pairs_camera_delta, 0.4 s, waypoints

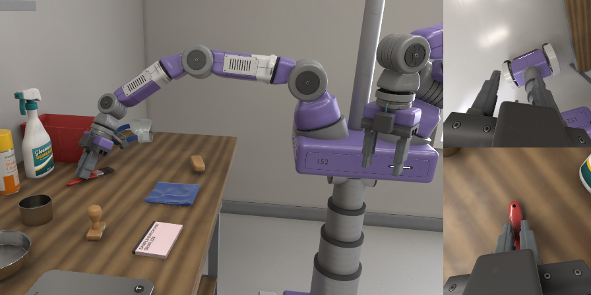R -418 79 1160, -37 92 -14, -79 -23 57, 13. L 328 35 788, -3 94 34, -74 -25 63, 51. Camera 1404, 3 -94 -34

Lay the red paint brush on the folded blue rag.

R: position x=+1 y=-33 z=-11 rotation rx=+0.3 ry=+0.3 rz=-0.1 grip=-13 | L: position x=+0 y=+0 z=+1 rotation rx=+0.1 ry=+0.1 rz=+0.0
